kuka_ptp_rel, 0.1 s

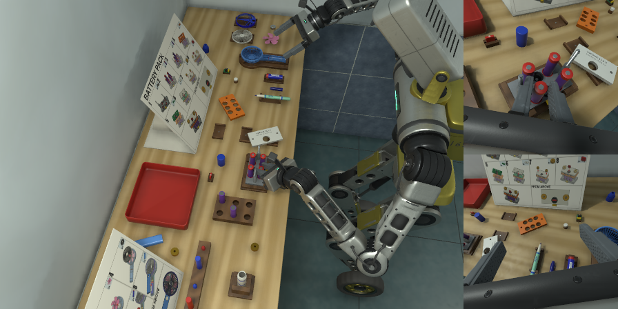R joints -47 87 53 129 -106 43 22, 458 -300 231, 76 30 -57, 37 -93 0, 110. L joints 12 33 -19 122 -137 65 -4, 469 127 75, 61 -51 -61, -64 -77 0, 23. Torso joints 383. Base. Camera 428 859 1224, 10 -55 -83, -99 -17 -1

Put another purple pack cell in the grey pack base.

L: PTP_REL {A1 1.03, A2 0.29, A3 0.44, A4 1.33, A5 0.59, A6 1.85, A7 1.12}
